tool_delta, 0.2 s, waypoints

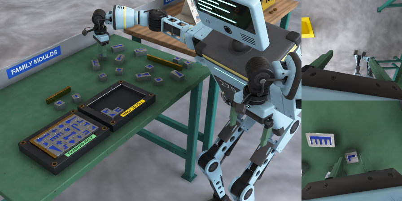R -271 955 1828, 0 100 0, -50 0 87, 48. L 296 721 866, 0 100 0, -60 0 80, 110. Base. Camera 997, 0 57 82, 100 0 0

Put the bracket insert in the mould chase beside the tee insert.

R500500506500500500460 L500500500 B500500500
